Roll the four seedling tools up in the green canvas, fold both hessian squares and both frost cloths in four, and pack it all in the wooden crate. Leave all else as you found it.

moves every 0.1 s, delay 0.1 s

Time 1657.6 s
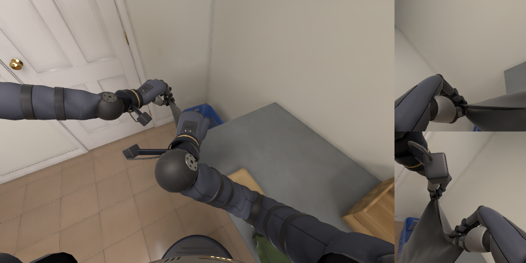C550 R496589331508586549514450585000t515539626i524553626m504553627r487547622l472549610e543618283 L476589367534582545451557434000t514461625i520449626m504450626r488453622l472451609e385530293 E500550

hold
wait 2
R500506499 L500505500
R499512499e509502499 L499512499
R499517499e515501503 L499517499
R500520500e518501503 L499520500
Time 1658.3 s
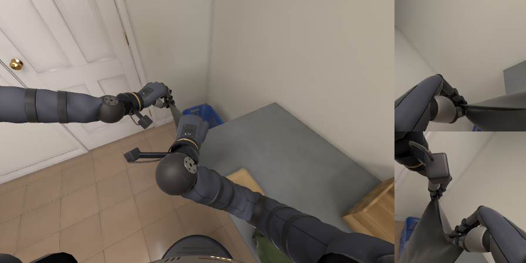C550 R496592331508586550514450585000t515539626i524553626m504553627r487547622l472549610e545619283 L476593367534582545451557434000t514461625i520449626m504450626r488453622l472451609e385532293 E500550

R500519500e514503497 L500519501
R501515500499500501500e506507488 L501516501
R505511502e504510483 L505512502
R510509504500500500500e509508487 L510508504
R516507508 L517507508
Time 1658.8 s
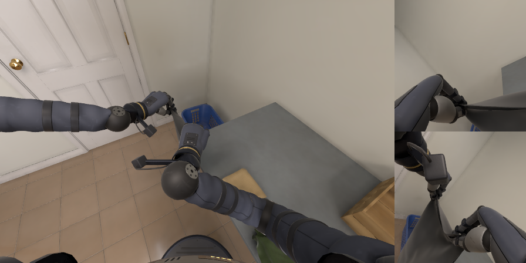C550 R497601332508587549514451586000t515539626i524553626m504553627r487547622l472549610e552622279 L478601368534582545451557434000t514461625i520449626m504450626r488453622l472451609e386539296 E500550

R522507512 L522507512
R524507513 L524506513
R523507512 L523507512
R522507511 L522508511
R522508511 L521507511e522503516
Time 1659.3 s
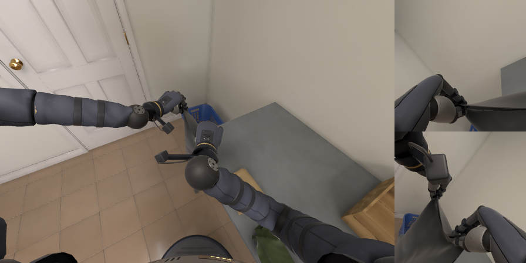C550 R509605338508587549514450586000t515539626i524553626m504553627r487547622l472549610e562624276 L489606374534583545451556433000t514461625i520449626m504450626r488453622l472451609e395542305 E500550

R522509511501499500500e529498495 L522508512
R523510512e530498495 L523509512
R524510512501499500500 L523510512
R523510512 L523510513
R522511511501499500500 L522511512
